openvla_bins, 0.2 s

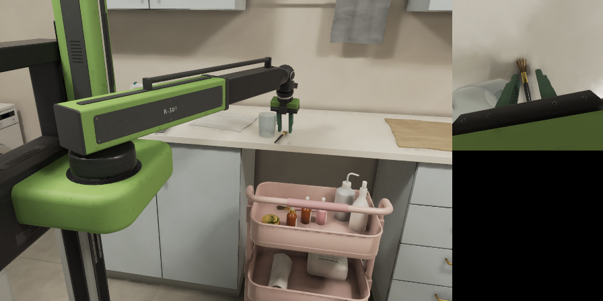R 255 -93 1511, 11 79 60, 92 15 -36, 34. Camera 1408, 1 -93 -37

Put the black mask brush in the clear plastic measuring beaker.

128 131 129 128 128 128 80
